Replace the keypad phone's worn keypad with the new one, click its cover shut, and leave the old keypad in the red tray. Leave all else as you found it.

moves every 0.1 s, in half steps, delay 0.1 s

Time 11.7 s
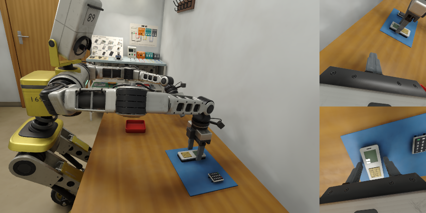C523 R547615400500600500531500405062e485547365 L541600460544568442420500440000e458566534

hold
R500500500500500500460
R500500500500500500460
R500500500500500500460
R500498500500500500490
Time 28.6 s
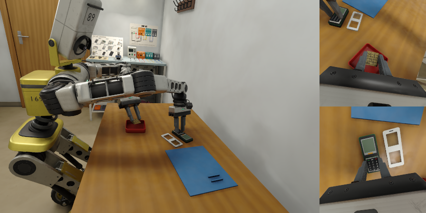C523 R537614444510597477420494441032e490544400 L480605448543568441420500441031e446563552

R503502498501500497500
R502504499500500493500
R500504500498500489500
R500504500499500491500
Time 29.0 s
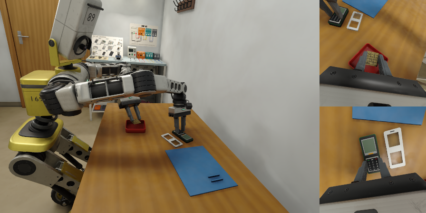C523 R538614444514596477420498441032e490543400 L481605448543568441420500441031e446563552

R499506498499500494500
hold
hold
hold
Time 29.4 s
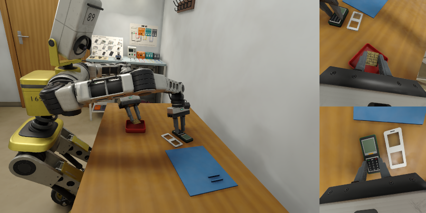C523 R537614444518595476420500441032e490542399 L481605448544568441420500441031e446563552

R500504500
R500502500500500500511
hold
hold
R500498500
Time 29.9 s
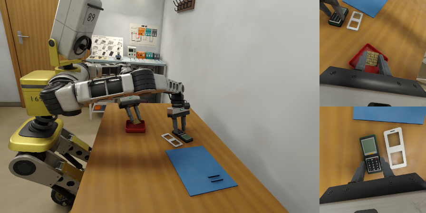C523 R537615444518595476420500440043e490542399 L481605448543568441420500441031e446563552

R500496500
R500488500
R497478495501500502500
R481478476510500508500
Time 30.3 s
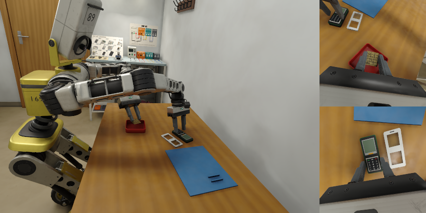C523 R537613444518596476420500441043e489542399 L481605448543568441420500441031e446563552

R465482456521500516500
R456490445527498519500
R455498447526498520515
R467500459518498515500
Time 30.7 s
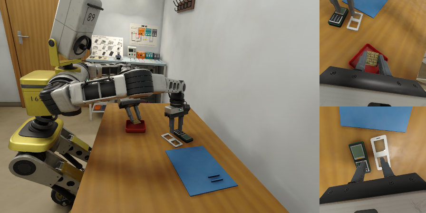C523 R530610434507599492420501440043e488539382 L481605448543568441420500441031e446563552

R479500475512498509500
R488500488506500506500
R498500497
hold
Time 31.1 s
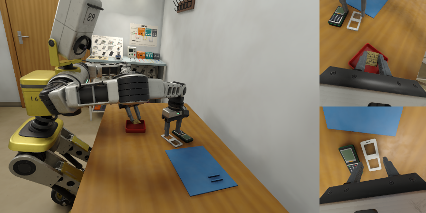C523 R525609430501600500420501439058e486540371 L481605448543568441420500441031e446563552

hold
hold
hold
R502510499
R502522499
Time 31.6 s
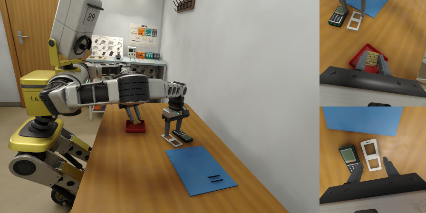C523 R526610430501600500420500440058e486541371 L481605448543568441420500441031e446563552

R502532499
R502534499
R502530499
R502520499
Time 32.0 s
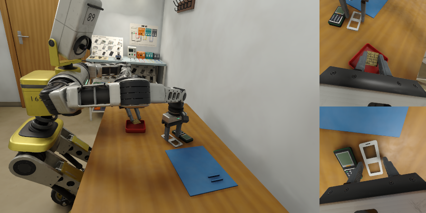C523 R526616429500600500420500440058e487543371 L481605448543568441420500441031e446563552

R500510500
R500504500
hold
R500500500500498500460
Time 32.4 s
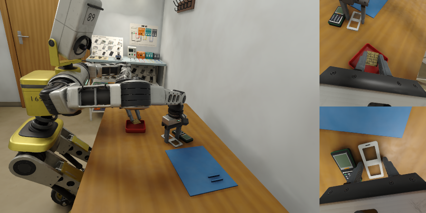C523 R526619429501600500420500440058e487545371 L481605448543568441420500441031e446563552

R500498500500500500460
R500498500500500500460
R500500500500500500490
R500498500500500500490
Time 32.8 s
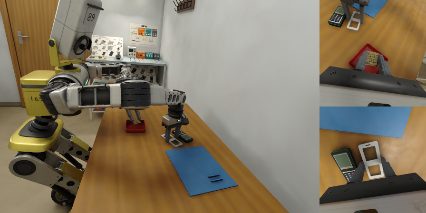C523 R526618429501600500421500439047e487545371 L481605448543568441420500441031e446563552

R500492500500500500490
R501482502e498486504
R511474510
R520472518500502500500
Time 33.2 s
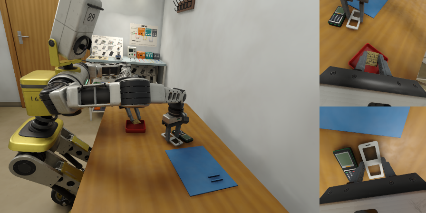C523 R526616430501600500421500439047e487543372 L481605448543568441420500441031e446563552

R520482518
R517496513500502500500
R510502508
hold
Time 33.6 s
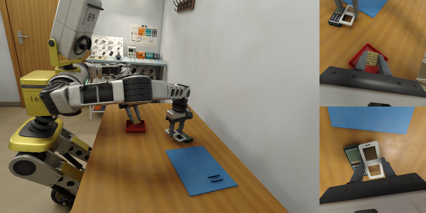C523 R531613433500600500420500440047e488542376 L481605448543568441420500441031e446563552

hold
R508500505
R517500513
R530502524
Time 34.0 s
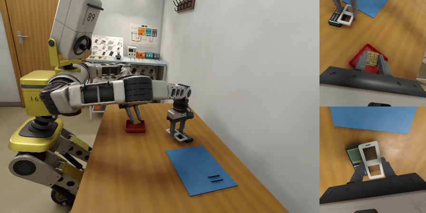C523 R532613434500600500420500440047e488543378 L481605448543568441420500441031e446563552

R542504529499500498500
R536508525
R525510518
R512510509
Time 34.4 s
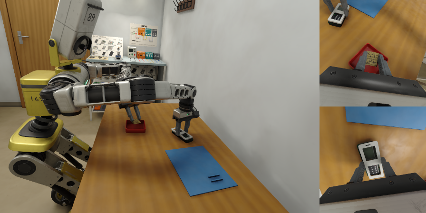C523 R540614440501600499420500440047e491547389 L481605448543568441420500441031e446563552

R504510502
R502510499
R500508500
R500506500
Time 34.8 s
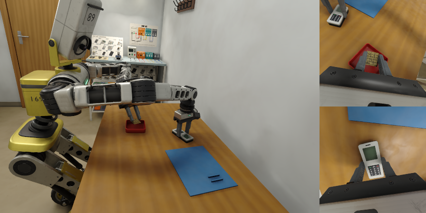C523 R540616440501600499420500440047e491548389 L480605448543568441420500441031e446563552

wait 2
R500510500
R500514500
R499518498
R499524498 L500502500
R499528498
R499532498
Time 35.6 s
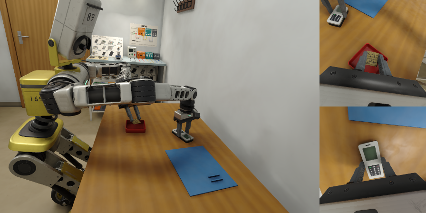C523 R541616440502600500420501440047e491548389 L480605448544568441420500441031e446563552

R499536498
R499538498
hold
hold
R499526498 L504512502
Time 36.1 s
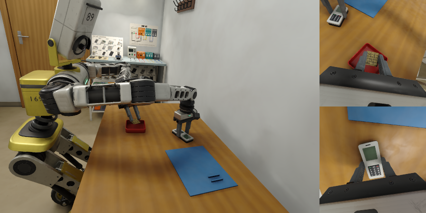C523 R540616440502600500420501441047e491548389 L480605448544568441420500441031e446563552

R499510498 L505524504
R499484494498498501500 L505532504
R500458488498494501500 L501534502
R502454480500484500500 L498526501
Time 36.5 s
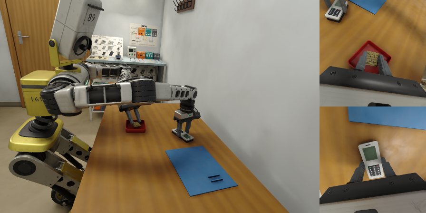C523 R540614440501600499420500439047e491547389 L481611449543568441420500441031e446567552

R504474472500474500500 L500518500
R506488466500468500500 L500512500
R505494465500466500500 L500508500
R503498461500464500500
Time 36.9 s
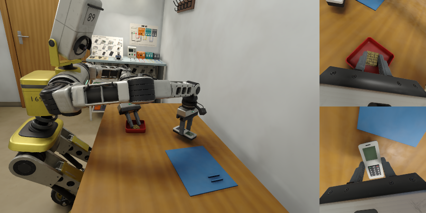C523 R541608433501600499434500424047e490545384 L481615449543568441420500441031e445570552

R504500460500466500500 L500502500500500500510
R505498465500470500500 L500500500500500500509
R503500470500472500500
R503500473500474500500
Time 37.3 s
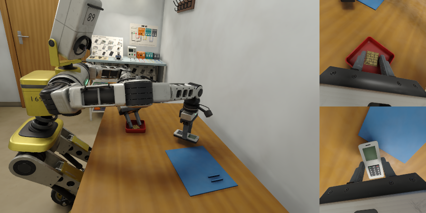C523 R542608425501600499455500410047e489545377 L481615449543568441420500441040e445570552

R503500470500474500500
R505500465500470500500
R504500460500466500500
R505500458500462500500 L498494501
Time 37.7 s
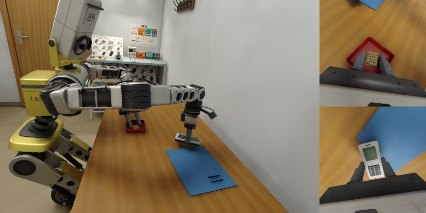C523 R543608418502600500477500403047e488546372 L481615449544568441420500441040e445570552

R505500458500462500500 L497488502
R504500456500462500500 L496480505
R505500458500462500500e489496477 L495470508
R505500458500462500500e490498478 L493458511
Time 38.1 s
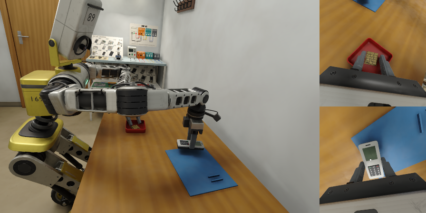C523 R544608408501600500506500400047e486547366 L480611450543568441420500441040e445569553

R504502460500464500500 L489448516500500500519
R502520468500472500500 L481440523
R502534480500482500500 L480438528
R502532492 L484454524
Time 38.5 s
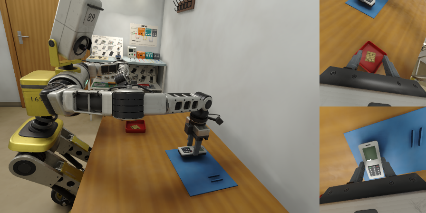C523 R545611400501600501530501404047e484548361 L477599454544568441420500441059e441561557

R501522497500498500517 L488472514
L494486506
R500502500
hold
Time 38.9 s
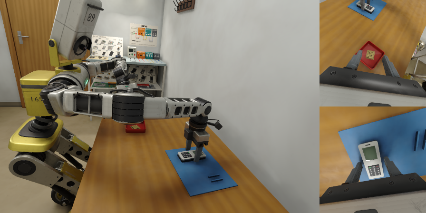C523 R545615400501600501532501405064e484550361 L475593457544568441420500441059e437556560

hold
R500490500
R500478500
R497458502
R488442503
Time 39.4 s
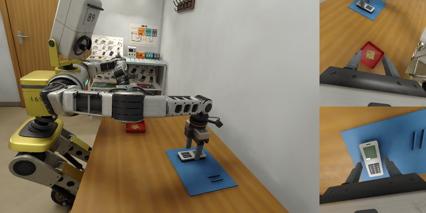C523 R545612400501600501532501405064e484549361 L475594457544568441420500441059e437556560

R468432509
R451430515500500500500
R446438515
R453452514500500500503
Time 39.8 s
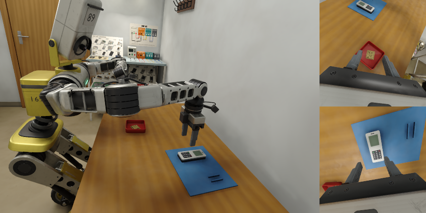C523 R536595402502600501532500405064e479542356 L475594457543568441419500441059e437556560

R468468509
R480480505
hold
R498498501
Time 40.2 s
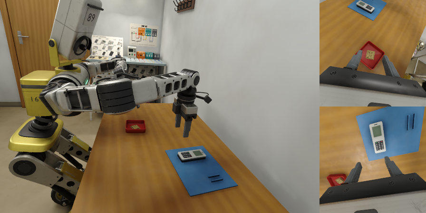C523 R531590404502600501532500405067e477540354 L475594457543568441420500441059e437556560

hold
hold
hold
hold
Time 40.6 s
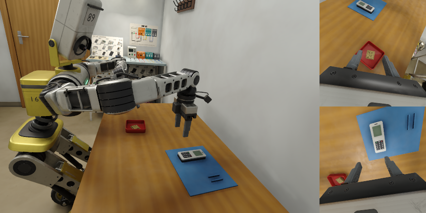C523 R531590404502600501532500405067e477540354 L475594457544568441420500441059e437556560

hold
hold
hold
hold
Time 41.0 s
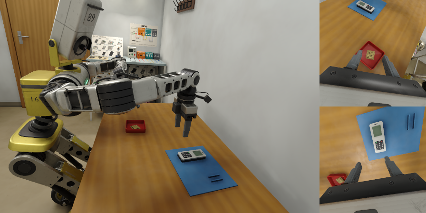C523 R531590404501600501532500405067e477540354 L475594457544568441420500441059e437556560

done
